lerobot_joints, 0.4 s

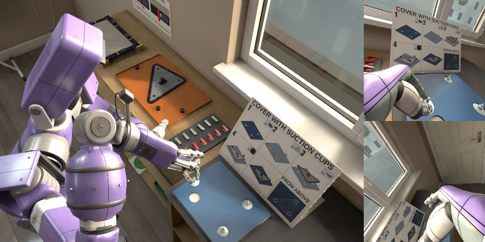R joints 126 50 -44 122 -99 108 -46, 438 -141 568, 45 67 -59, 68 -69 -25, 96, tips 15 -12 123, 21 106 124, 4 106 125, -13 107 122. L joints 29 26 -40 119 -10 -59 102, 479 33 77, 39 -62 -68, -85 -52 -1, 3, tips 16 -34 125, 16 -58 126, 7 -45 63, -10 -43 56. Torso joints 464. Base. Camera 448 -602 1195, -1 64 -77, 100 0 -1
{"right_j1.pos": 125.6, "right_j2.pos": 49.9, "right_j3.pos": -44.2, "right_j4.pos": 122.1, "right_j5.pos": -99.2, "right_j6.pos": 108.4, "right_j7.pos": -45.7, "right_grip.pos": 100, "right_thumb_x.pos": 14.9, "right_thumb_y.pos": -12.0, "right_thumb_z.pos": 123.1, "right_index_x.pos": 21.1, "right_index_y.pos": 105.6, "right_index_z.pos": 124.2, "right_middle_x.pos": 3.9, "right_middle_y.pos": 106.3, "right_middle_z.pos": 125.3, "right_ring_x.pos": -12.5, "right_ring_y.pos": 106.7, "right_ring_z.pos": 121.6, "left_j1.pos": 28.8, "left_j2.pos": 26.1, "left_j3.pos": -40.2, "left_j4.pos": 118.7, "left_j5.pos": -10.0, "left_j6.pos": -58.6, "left_j7.pos": 101.9, "left_grip.pos": 3, "left_thumb_x.pos": 15.6, "left_thumb_y.pos": -33.7, "left_thumb_z.pos": 124.6, "left_index_x.pos": 16.1, "left_index_y.pos": -57.7, "left_index_z.pos": 125.6, "left_middle_x.pos": 6.6, "left_middle_y.pos": -44.8, "left_middle_z.pos": 62.8, "left_ring_x.pos": -10.1, "left_ring_y.pos": -43.3, "left_ring_z.pos": 55.9, "t1.pos": 464.5, "forward.pos": 0.0, "left.pos": 0.0, "turn_left.pos": 0.0}

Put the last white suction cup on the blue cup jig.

{"right_j1.pos": 125.6, "right_j2.pos": 49.9, "right_j3.pos": -44.2, "right_j4.pos": 122.1, "right_j5.pos": -99.2, "right_j6.pos": 108.3, "right_j7.pos": -45.6, "right_grip.pos": 100, "right_thumb_x.pos": 14.9, "right_thumb_y.pos": -12.0, "right_thumb_z.pos": 123.1, "right_index_x.pos": 21.1, "right_index_y.pos": 105.6, "right_index_z.pos": 124.3, "right_middle_x.pos": 3.9, "right_middle_y.pos": 106.3, "right_middle_z.pos": 125.3, "right_ring_x.pos": -12.6, "right_ring_y.pos": 106.7, "right_ring_z.pos": 121.6, "left_j1.pos": 30.8, "left_j2.pos": 21.4, "left_j3.pos": -44.0, "left_j4.pos": 110.8, "left_j5.pos": -10.6, "left_j6.pos": -52.4, "left_j7.pos": 99.7, "left_grip.pos": 0, "left_thumb_x.pos": 17.4, "left_thumb_y.pos": -49.2, "left_thumb_z.pos": 119.3, "left_index_x.pos": 18.8, "left_index_y.pos": -42.8, "left_index_z.pos": 120.7, "left_middle_x.pos": 6.5, "left_middle_y.pos": -44.7, "left_middle_z.pos": 62.6, "left_ring_x.pos": -10.1, "left_ring_y.pos": -43.4, "left_ring_z.pos": 56.0, "t1.pos": 464.7, "forward.pos": 0.1, "left.pos": -0.2, "turn_left.pos": 0.0}
